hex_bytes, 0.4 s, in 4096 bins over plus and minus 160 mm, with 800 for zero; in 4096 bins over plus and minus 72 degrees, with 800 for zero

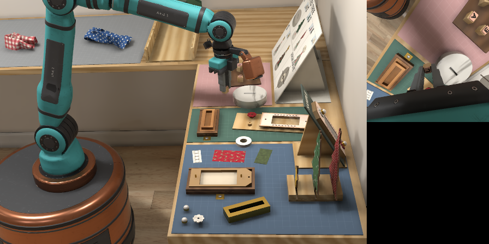R 64 984 1788, 0 100 0, 64 0 77, 19. Camera 1862, -4 53 85, 100 8 0

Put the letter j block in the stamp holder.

6ED3977F77F5805641FFF
